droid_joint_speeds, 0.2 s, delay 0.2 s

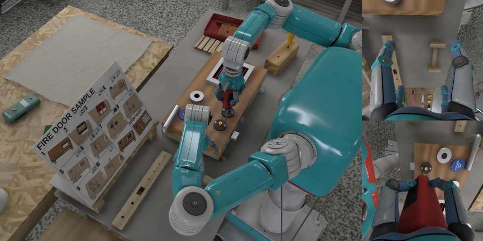R joints 111 9 -65 83 -75 96 -48, 314 115 293, 0 0 -100, 83 -55 0, 35, tips 0 -26 122, 23 0 122, 0 22 122, -25 0 122. L joints 61 93 -49 140 -78 88 -63, 296 329 202, -1 0 -100, -59 -81 1, 126, tips 0 73 123, 72 0 123, 0 -73 123, -73 0 123. Torso joints 439. Base. Camera -47 843 1229, 37 -47 -80, -79 -61 -1

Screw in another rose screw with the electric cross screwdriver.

[-0.06, -0.02, -0.06, 0.04, -0.05, -0.06, 0.02, 0.84, 0.000, 0.000, 0.000, 0.000, 0.000, 0.000, 0.000, 0.000, 0.000, 0.000, 0.000, 0.000, 0.00, 0.00, 0.00, 0.00, 0.00, 0.00, 0.00, 0.00, 0.000, 0.000, 0.000, 0.000, 0.000, 0.000, 0.000, 0.000, 0.000, 0.000, 0.000, 0.000, 0.000, 0.000, 0.000, 0.00]
